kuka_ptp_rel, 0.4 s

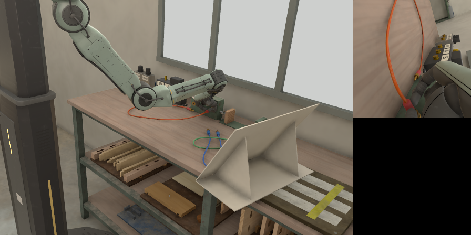R joints 24 33 71 44 -91 -123, 726 -127 50, 55 -4 -83, -4 100 -7, 1, tips 24 42 128, 26 70 131, 8 54 76, -14 52 67. Torso joints 641. Base. Camera -524 -1090 694, 66 63 -40, 70 -71 5

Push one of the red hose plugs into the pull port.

PTP_REL {A1 0.07, A2 0.00, A3 0.13, A4 0.03, A5 -0.12, A6 0.03}
GRIP(3.6)
SET_thumb({thumb_x 0.0, thumb_y -12.4, thumb_z 4.4})
SET_index({index_x -1.6, index_y 13.6, index_z 6.4})
